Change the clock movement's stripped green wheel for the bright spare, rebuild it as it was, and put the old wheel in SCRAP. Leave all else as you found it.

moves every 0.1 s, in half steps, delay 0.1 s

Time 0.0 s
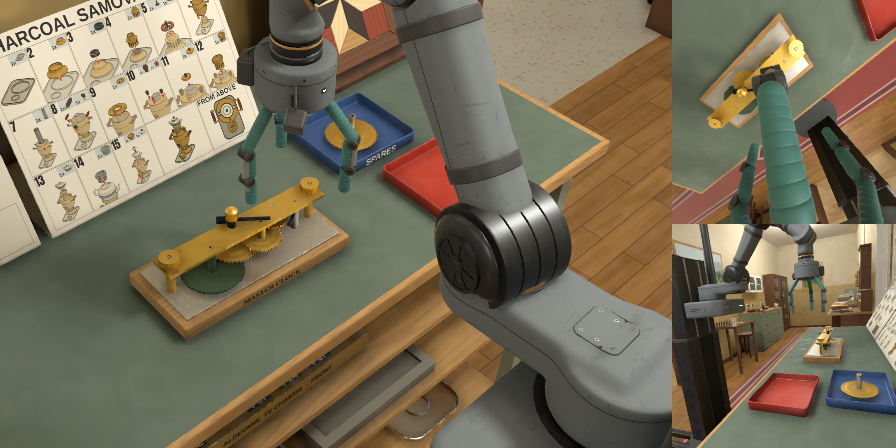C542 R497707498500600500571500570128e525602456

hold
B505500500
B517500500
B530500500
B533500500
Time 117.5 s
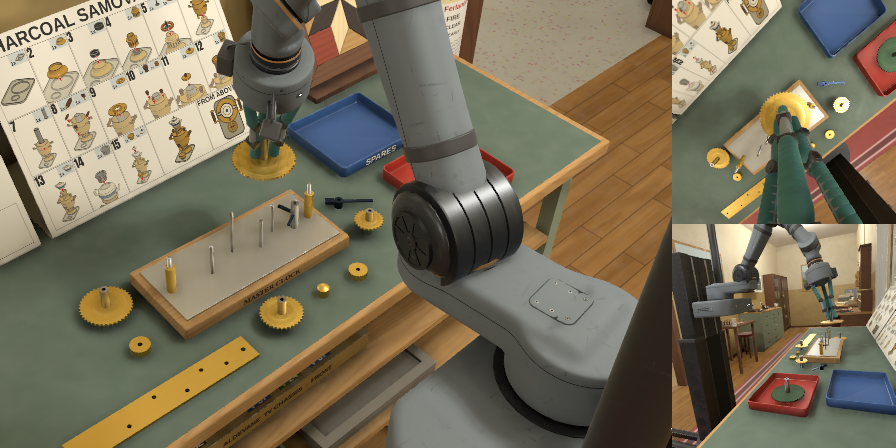C542 R483711515492595530572485568015e513600456

R448498408
R451504412
R459518427
R471530447
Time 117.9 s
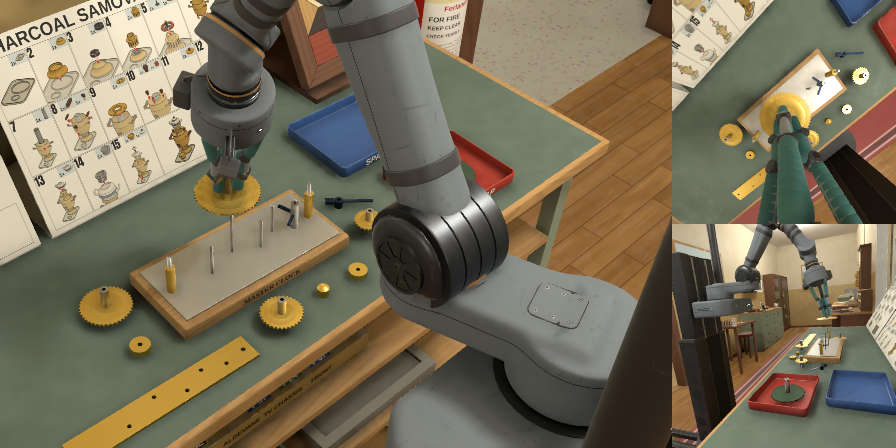C542 R473711496492595529572485568015e505598444

R484544473
R495550489
R499544497
R500530500
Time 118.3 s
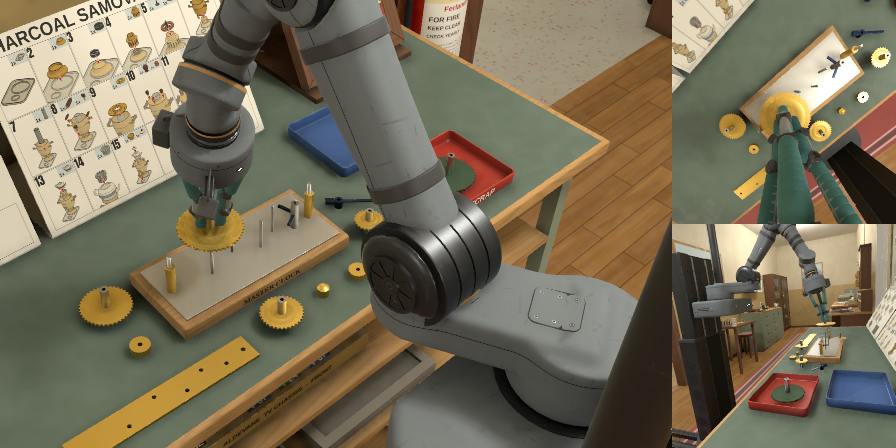C542 R470722491492595529572485568015e499603445

hold
R502502501
hold
hold
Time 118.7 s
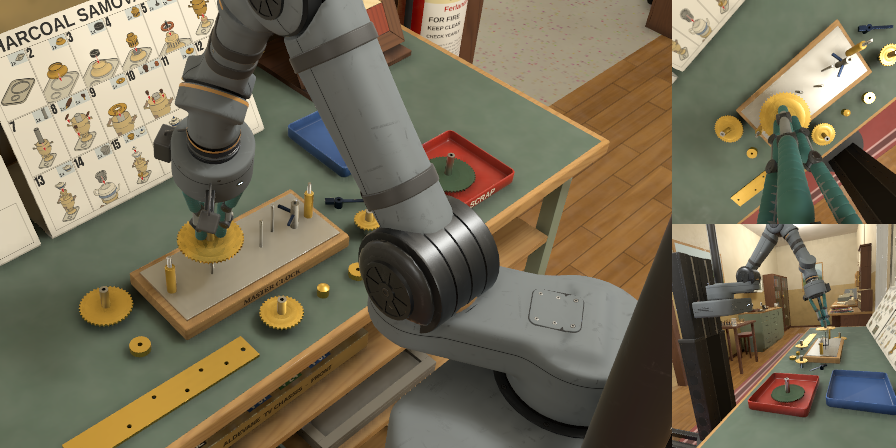C542 R470724491492595529572485568015e498605445

R499500497498500499500
R499504497497500498500
R500510500496500499500
R502516501
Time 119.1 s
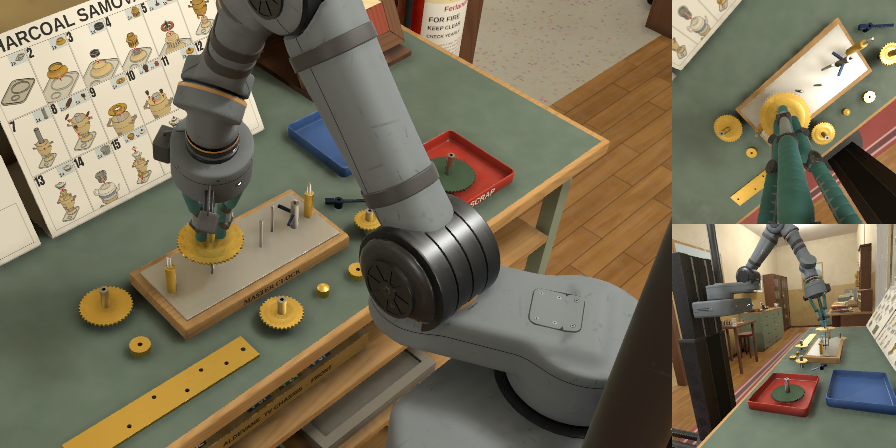C542 R470725491493596527571486568015e498605447

R502516501
R500514500
R499508497
hold
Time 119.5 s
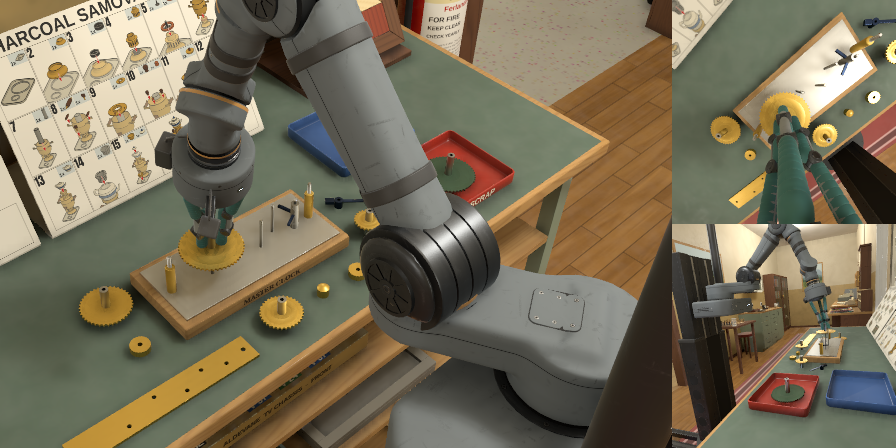C542 R470729491493596527572486569014e496607448

hold
R500512500
R500528500
R500538500
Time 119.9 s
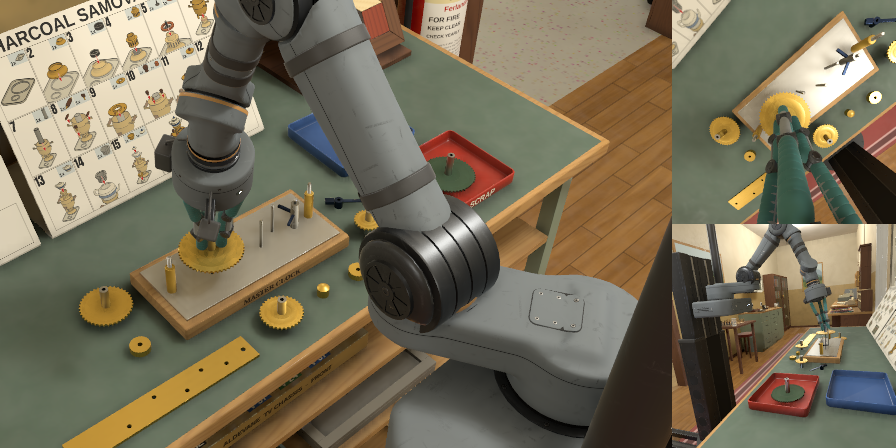C542 R470732491493596527572486569014e495610449

R500540500
R499534497
R501524498
R501512498
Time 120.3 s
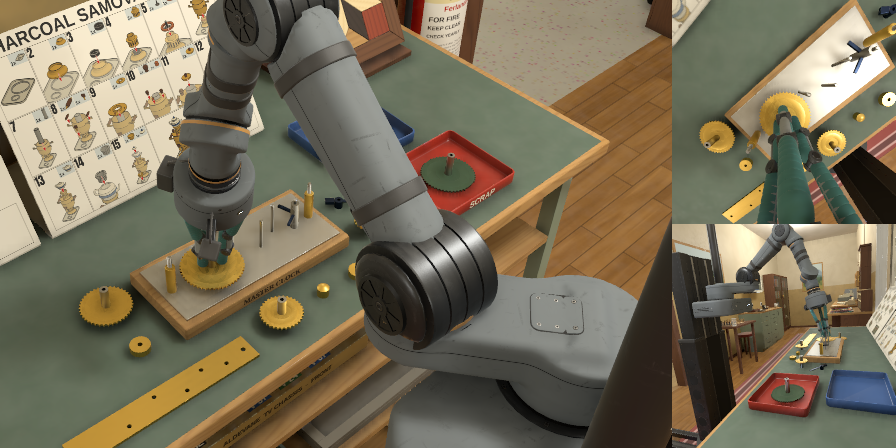C542 R470738491493596527572486569015e493616449

hold
R501500498
hold
R501502498501500498519
R501500498
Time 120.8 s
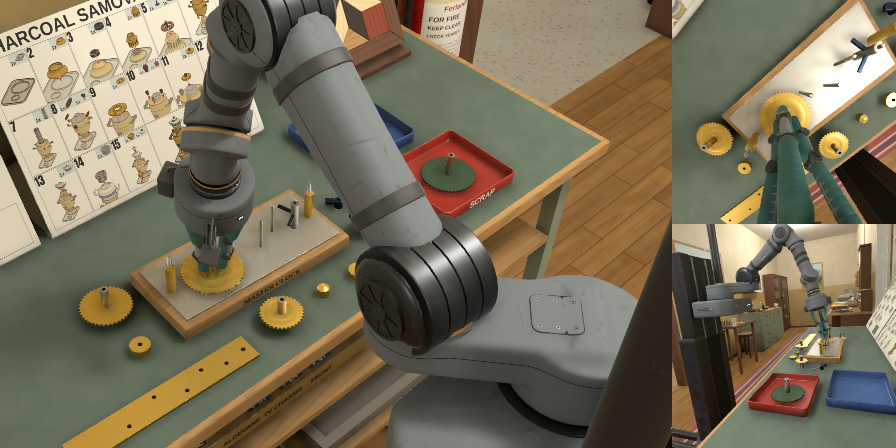C542 R470739491493596527572486569015e493617449

hold
R499498502
R499496502
R500484500
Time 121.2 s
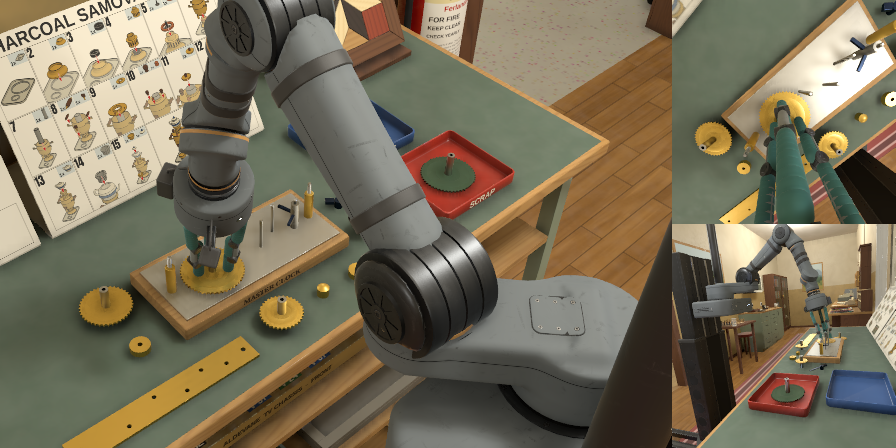C542 R470739491493596527571486568034e493616449

R500466500
R500444500
R500430500
R492432497494498498500
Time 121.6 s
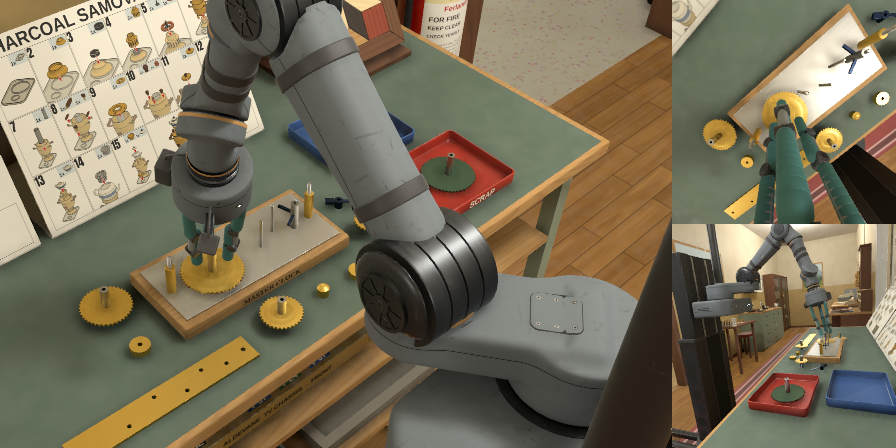C542 R470730491493596528571485568034e496607447

R478446490489496498494
R451472480486494496500
R426494470486494496500
R410514466486494496500
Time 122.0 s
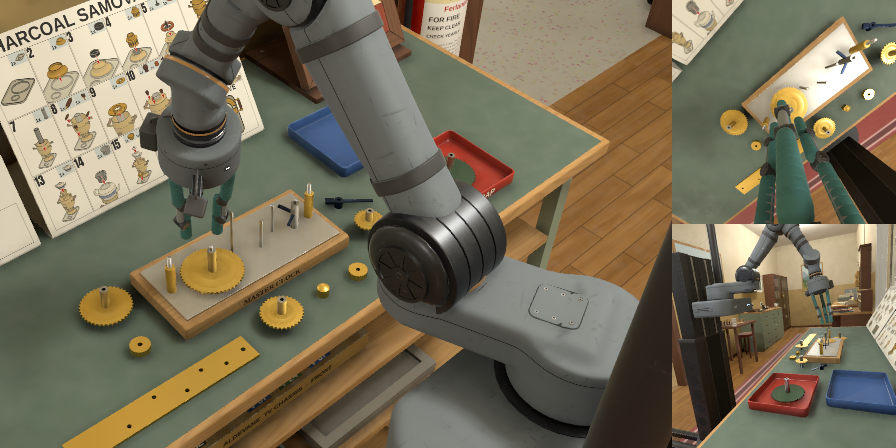C542 R460720487495598520569489572028e495605447

R407528467488494497500
R415538470487494498500
R422542470487494498500
R436542477488494499500
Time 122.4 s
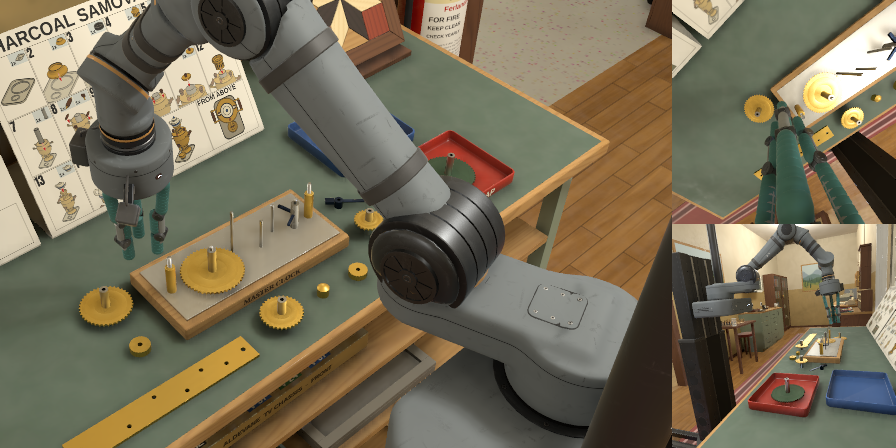C542 R442728480499600510565494575028e482618448

R452540482488494499500
R472532491488494499500
R485524497488494499500
R494514501
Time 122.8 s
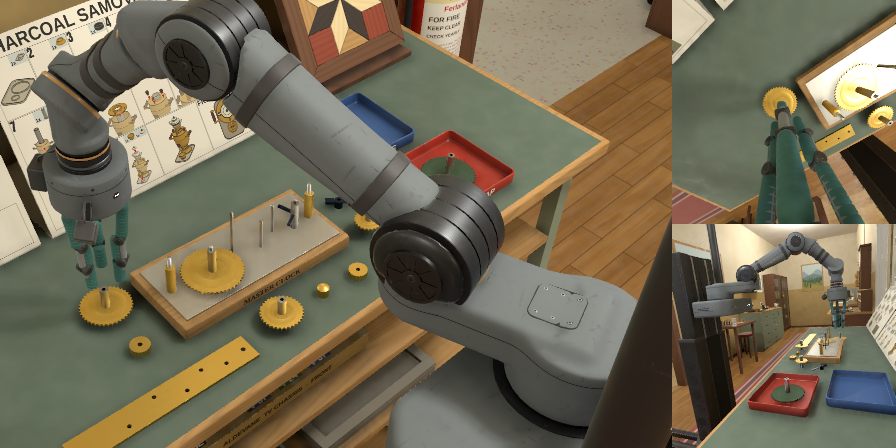C542 R434735477501600501562499579028e477629451

R497504501499498502500
hold
hold
R502512501
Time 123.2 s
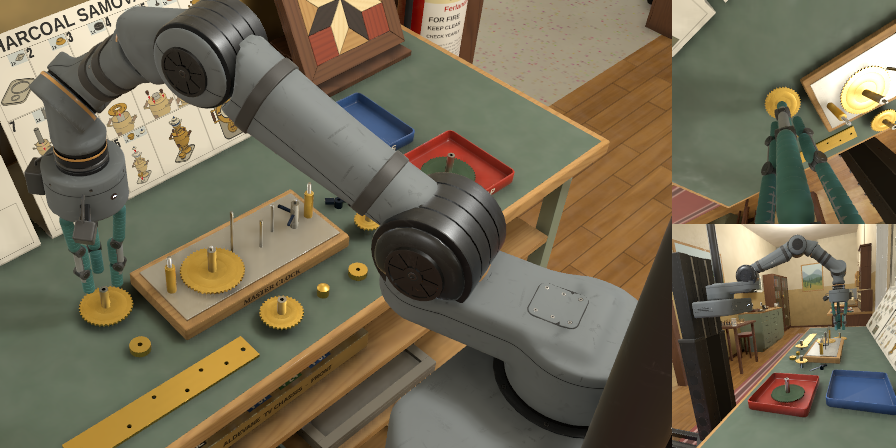C542 R434735477500600500561500579028e477630452

R501526503
R499538502
R499540502
R500534500
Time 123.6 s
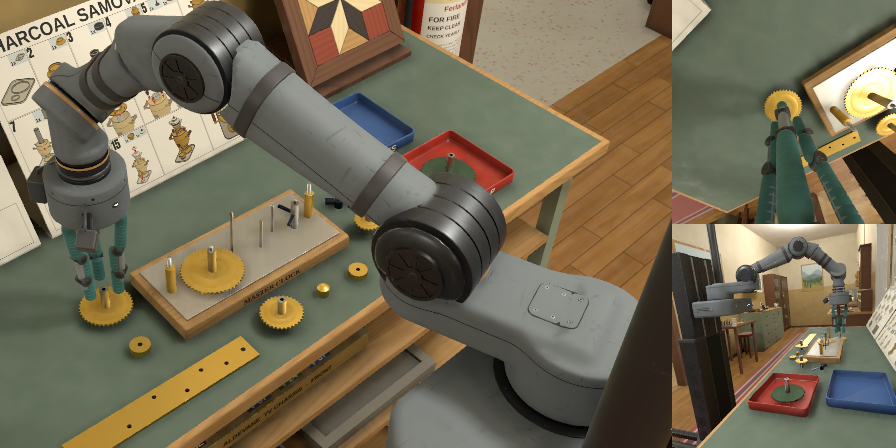C542 R434742477500600500561500579028e475634453

R500522500500500500481
R500512500
hold
R500502500
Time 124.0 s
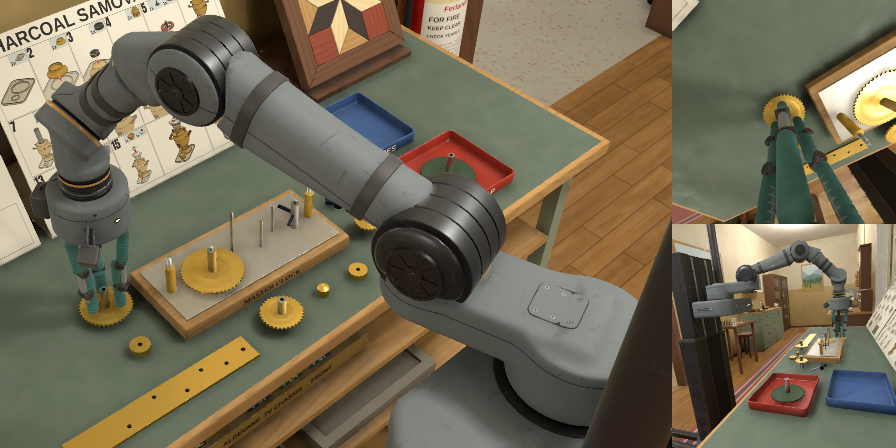C542 R434746477500600500561500579028e474637453

hold
hold
hold
hold
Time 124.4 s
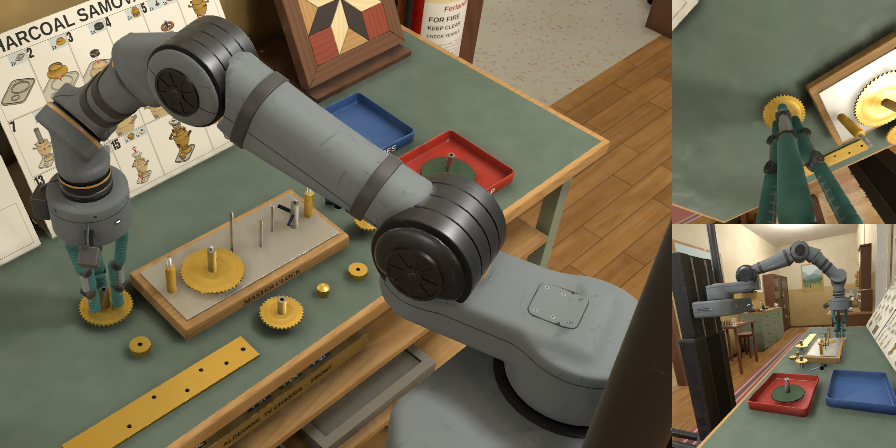C542 R434746477500600500561500579012e474637453

R500500500500500500495
hold
hold
R500486500
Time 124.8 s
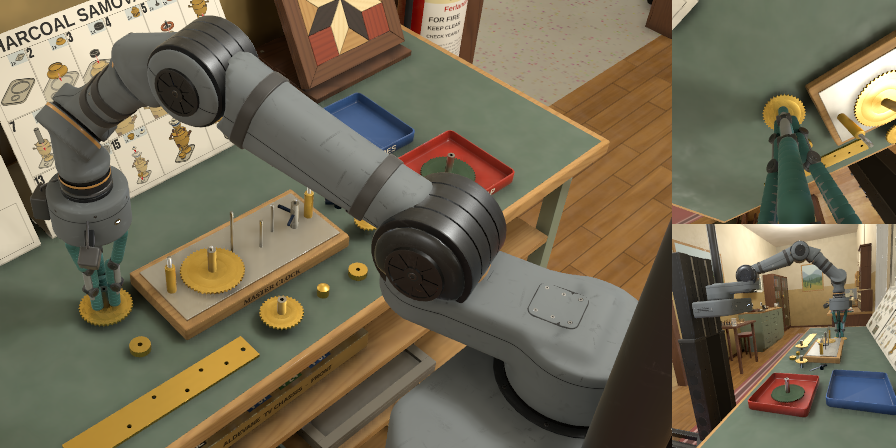C542 R434746477500600500561500579011e474637453

R502468501
R510446507
R523432513
R541424522
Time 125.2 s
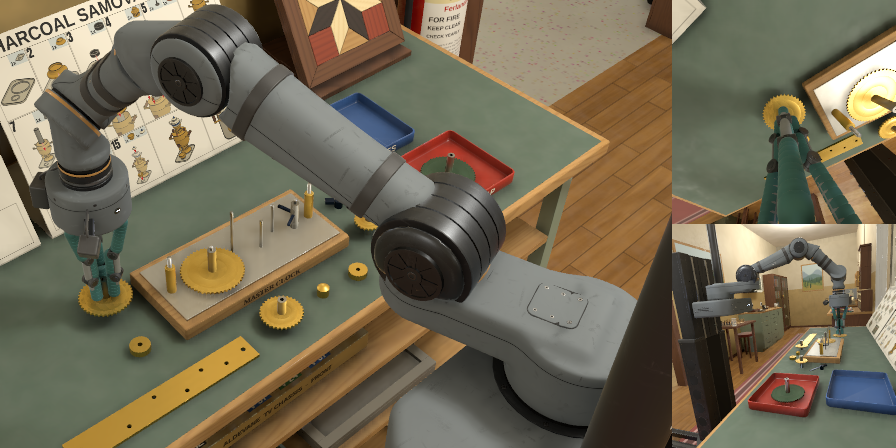C542 R436736479500600501561500579011e478629453

R552422530
R562426537
R568432538
R573438542
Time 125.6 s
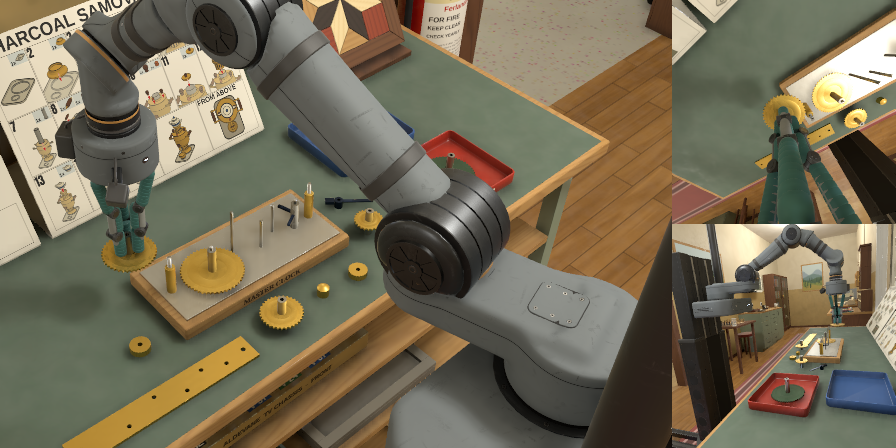C542 R449720486499600500561500579011e489615456

R575442543
R578450545
R580456546
R577470547
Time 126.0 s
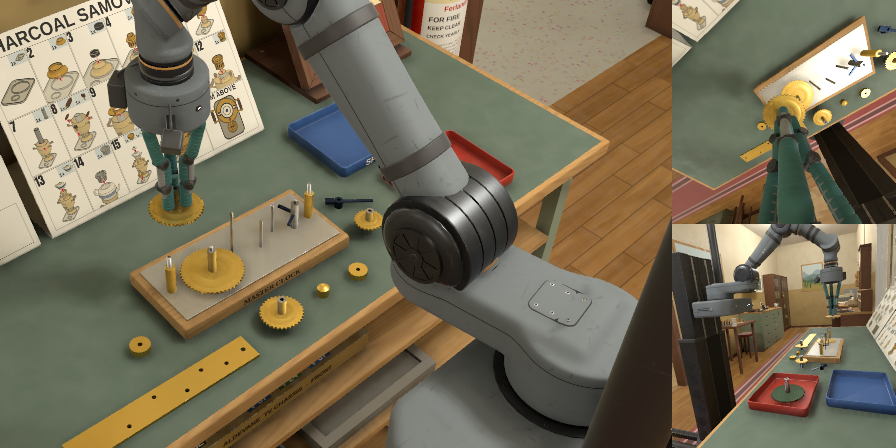C542 R463710494500600501561500579011e503606459

R569486541
R547514527
R524536514500500500500
R508548506
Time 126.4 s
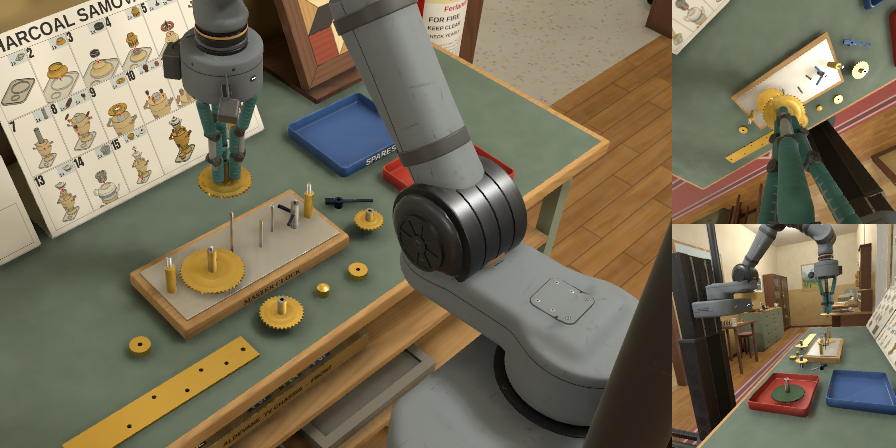C542 R476709502500600500561500579011e508606464

R502548501
R500538500
R500526500
R500518500
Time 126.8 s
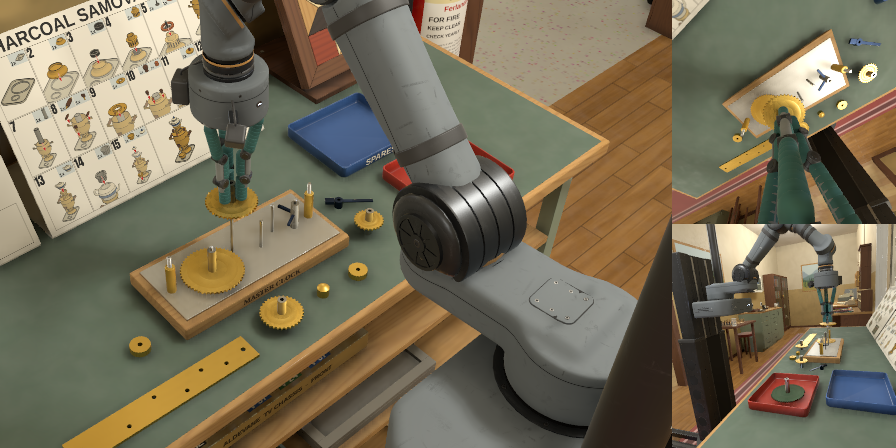C542 R476719502500600500561500579011e506609467

R500512500
R500506500
hold
hold
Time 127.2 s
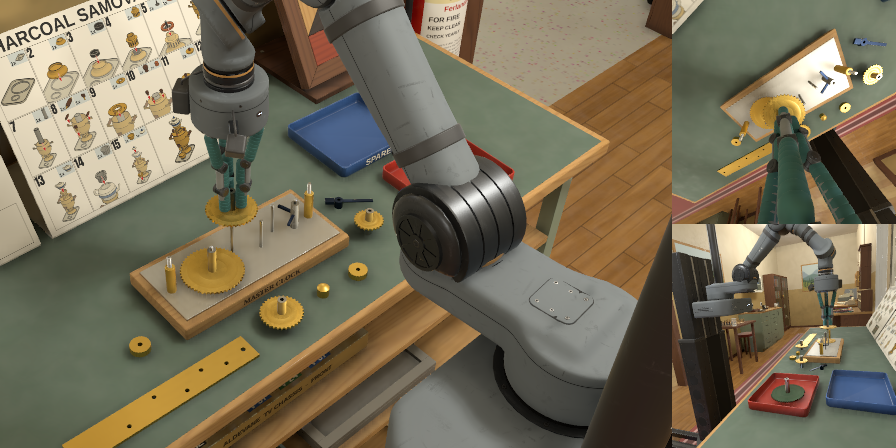C542 R476721502500600500561500579011e505610467

R500514500
R500530500
R500542500
R500546500
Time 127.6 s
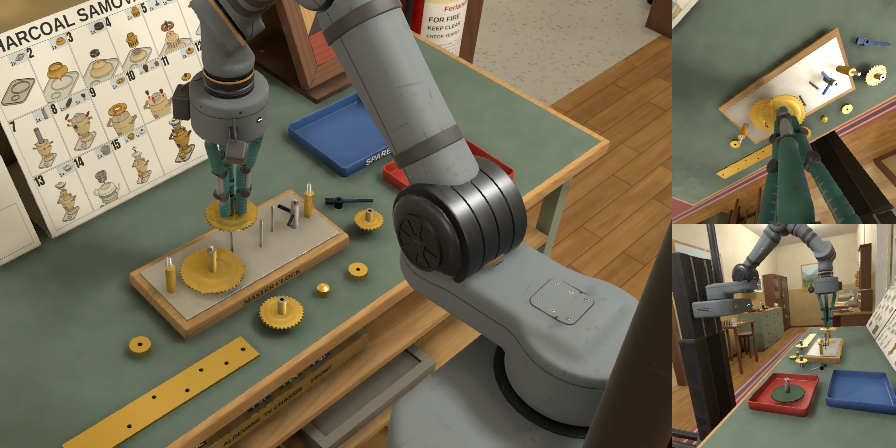C542 R476727502500600500561500579011e504613469

R500548500
R500548500
R500538500
R502526501
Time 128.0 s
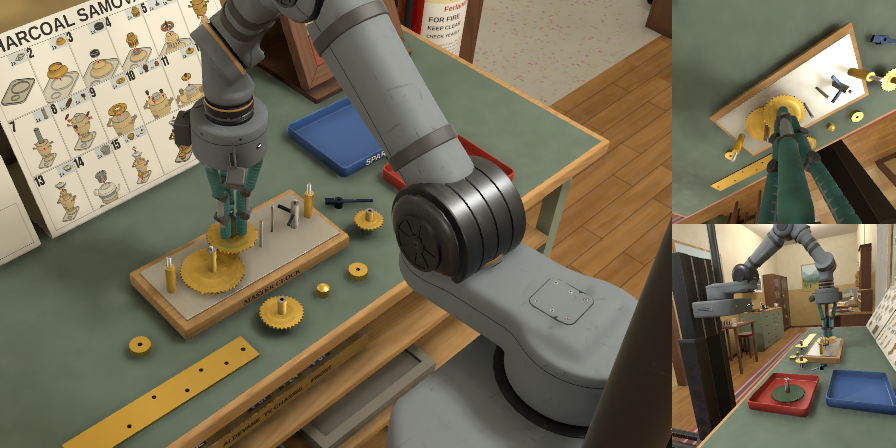C542 R476736502500600500561500579011e501619472

R502512501
hold
R500500500
hold
R500500500500500500513
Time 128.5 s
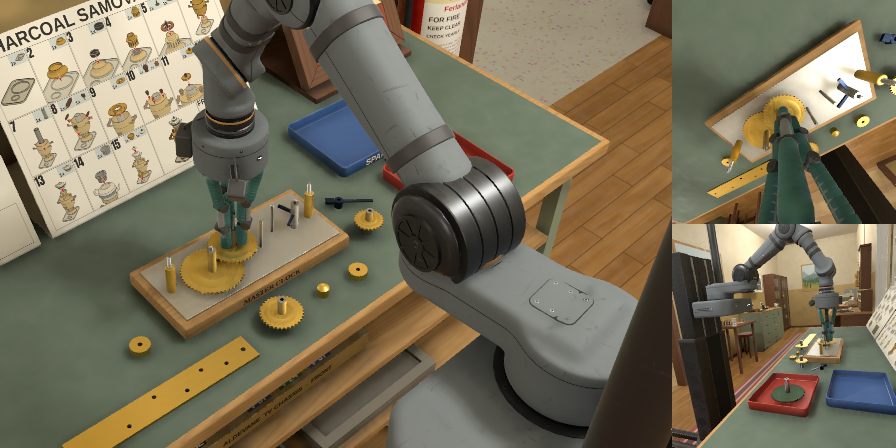C542 R476739502500600500561500579011e500620473

hold
hold
R500498500
R500496500
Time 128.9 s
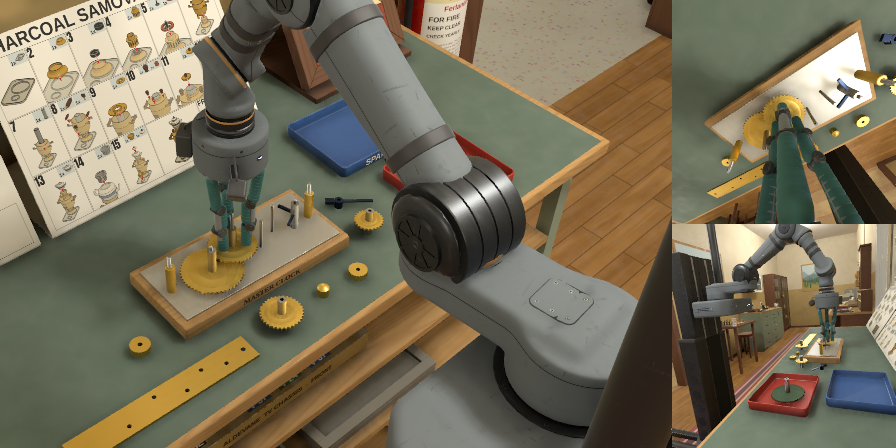C542 R476739502500600500561500579024e500619473

R500484500
R500468500
R501446498
R501430498
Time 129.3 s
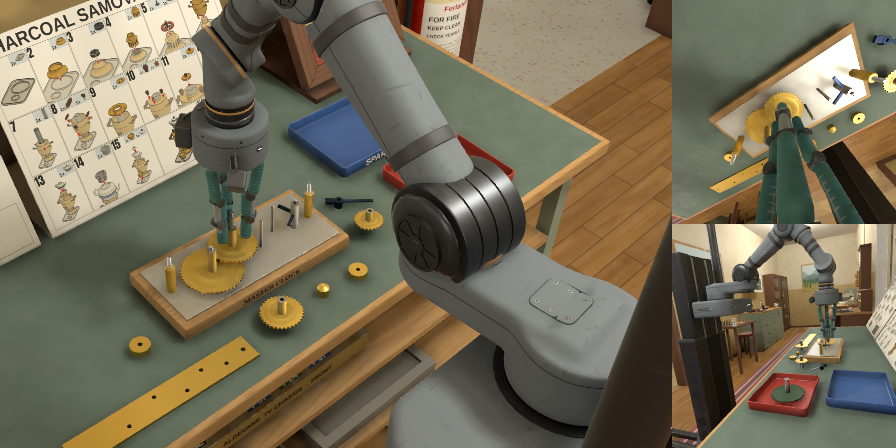C542 R476732502500600500561500579024e503615470

R502430497
R506444492498500499504
R518474473
R531506453
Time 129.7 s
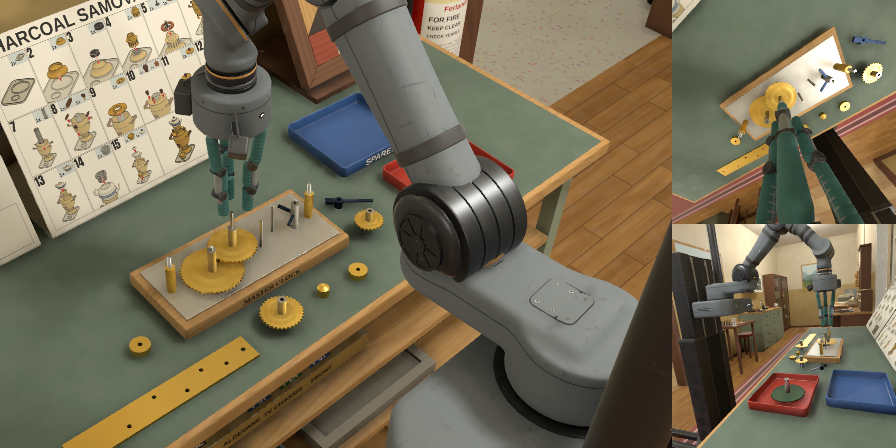C542 R478720499500600500561500579028e507607465

R541526438
R549534430
R549538430
R546540435
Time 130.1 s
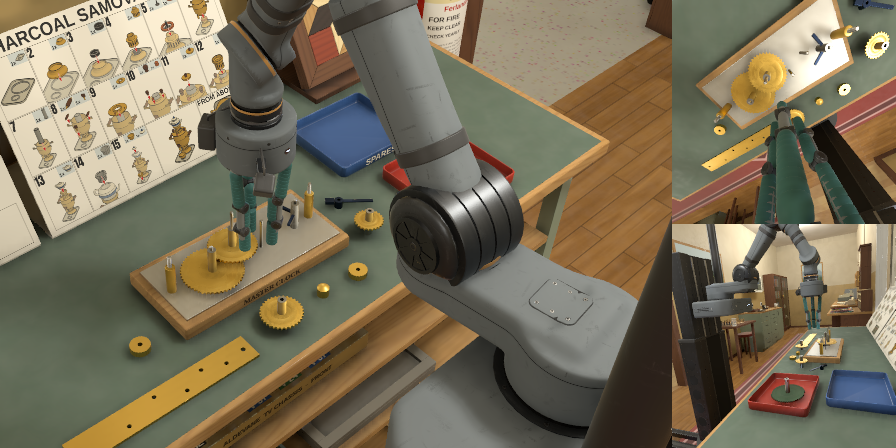C542 R489728483499600500561500579028e509603460

R538536446
R528532458
R518526473
R510518485
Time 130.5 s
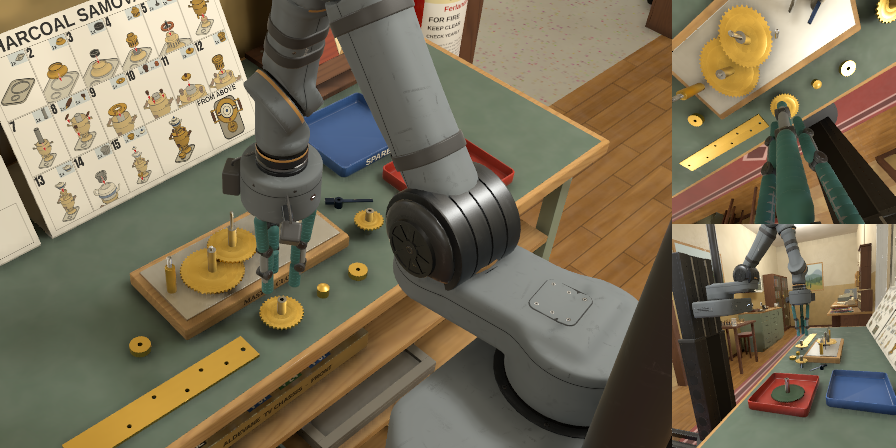C542 R495734476500600500561500579028e507605461

R504510493
hold
hold
hold
R500510500
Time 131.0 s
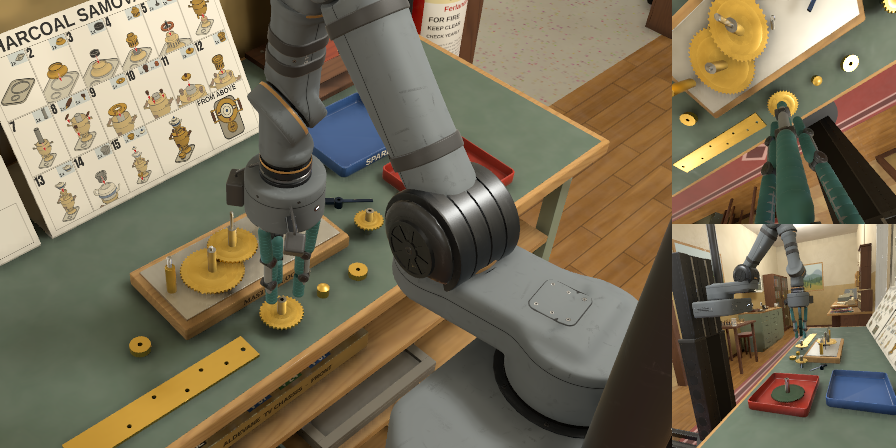C542 R495735475500600500561500579028e507605461

R501522503
R501532503
R499536502
R500528500
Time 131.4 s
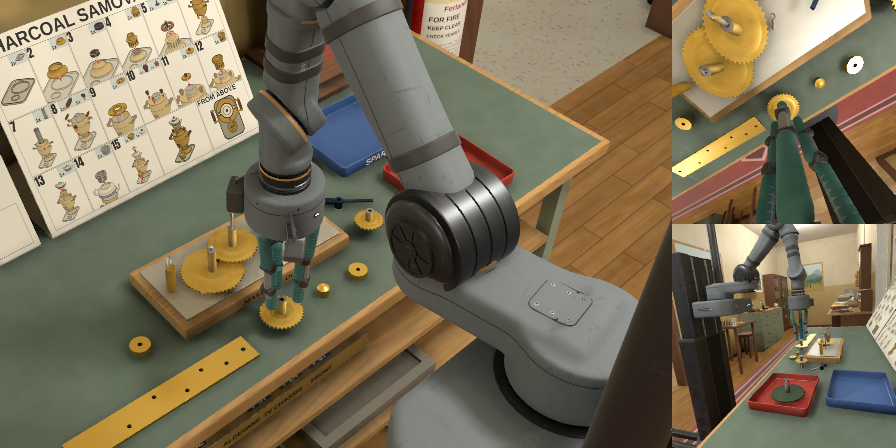C542 R495741475500600499561500579028e503610465

R500518500502500501480
R500510500
hold
R500502500
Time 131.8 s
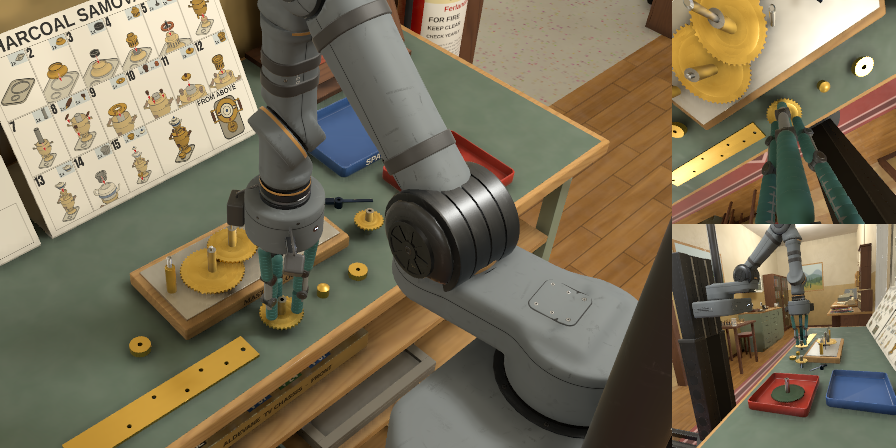C542 R495744475500600500561500579020e502613467

hold
hold
R500500500
R500500500500500500496
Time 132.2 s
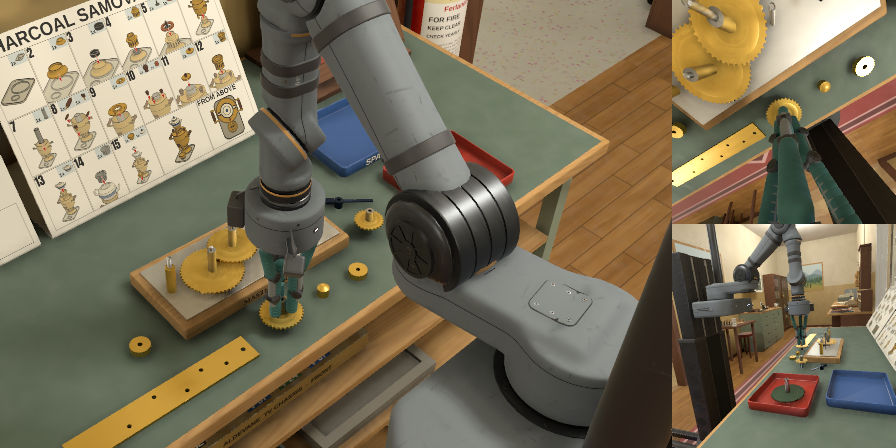C542 R495745475500600500561500579011e502613467

hold
hold
R500486500
R499470504
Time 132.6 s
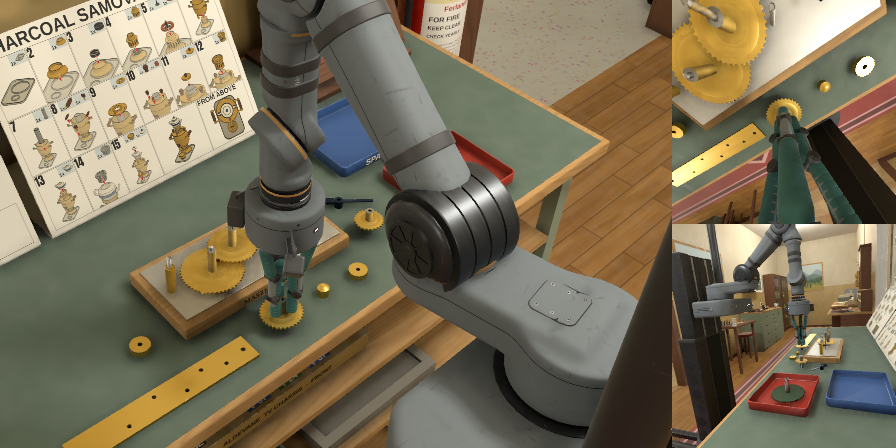C542 R495744475500600500561500579011e503612466

R494454520
R489442538
R483438558
R480438570
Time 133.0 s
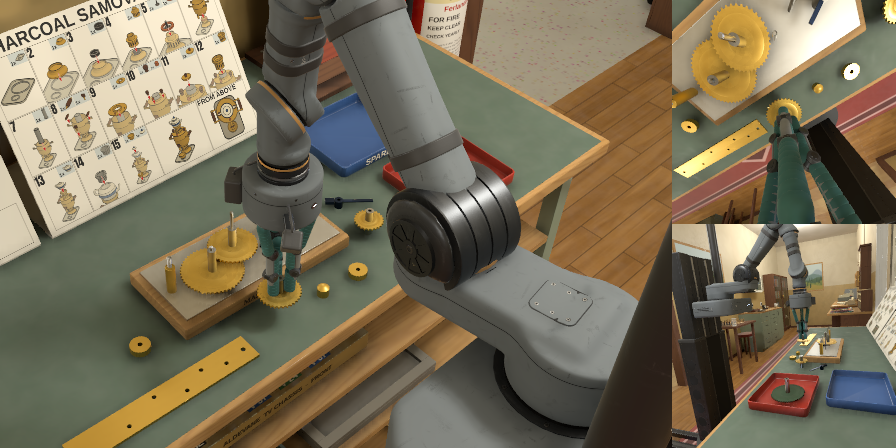C542 R493733481500600500561500579011e509605463

R478440577e518492502
R477444578
R478456572
R482470563
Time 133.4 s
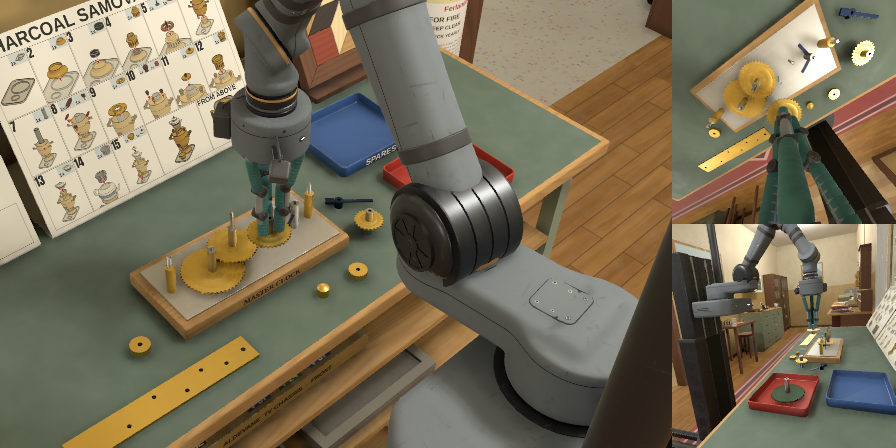C542 R488720499500600500561500579011e512604465

R488492543
R493510522
R496520507
R499522502
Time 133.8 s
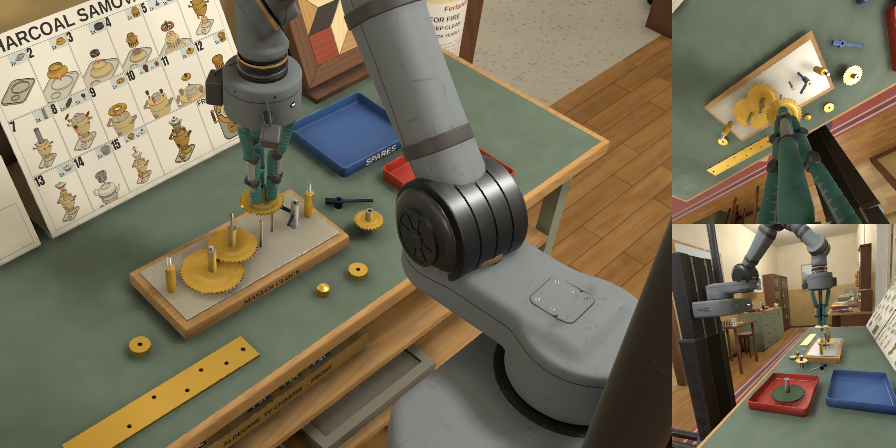C542 R486721505500600500561500579011e511607469

R501524498
R500522500
R500518500
R500512500
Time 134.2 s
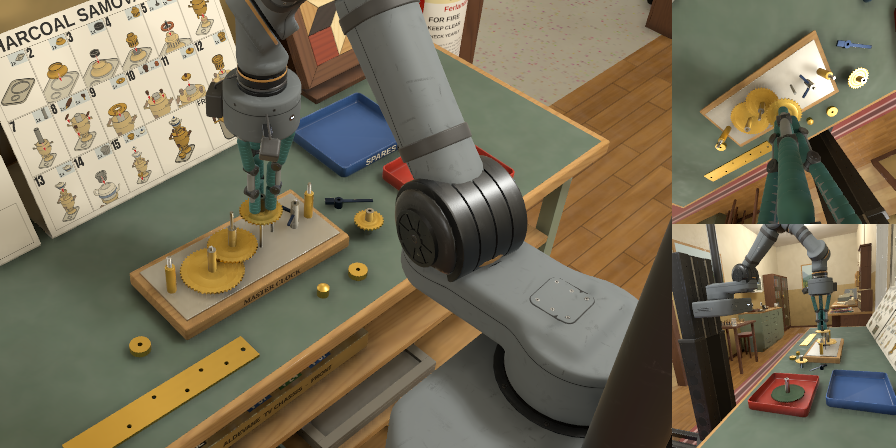C542 R486725505500600500561500579011e510610471

hold
hold
hold
R500514500
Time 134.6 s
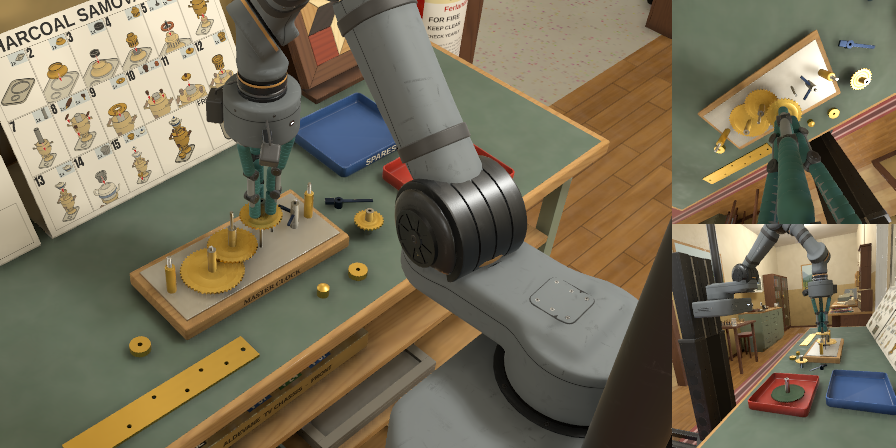C542 R486726505500600500561500579011e510610471

R500528500
R500538500
R500542500
R500536500
